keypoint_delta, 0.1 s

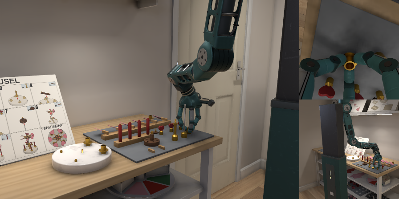R 172 329 1087, 0 100 0, -86 0 -51, 16, tips 0 -14 152, 15 9 153, -15 9 153. Base. Camera 1162, 0 18 98, 100 0 0

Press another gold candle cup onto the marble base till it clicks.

R500499500487500492513500508t500510495i486492493m514492492 B500500500
